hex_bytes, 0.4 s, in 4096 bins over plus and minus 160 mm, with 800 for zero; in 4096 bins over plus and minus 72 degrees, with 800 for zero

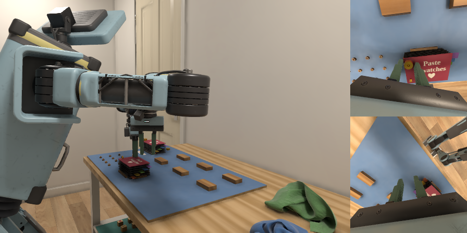R -94 216 842, 0 100 0, -100 0 -1, 28. L -172 281 1055, 0 100 0, 22 0 -98, 30. Base. Camera 358, 0 11 99, 100 -1 0

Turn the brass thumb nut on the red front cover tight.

800800800800800800BEE8008017F87FF801406B96800800800
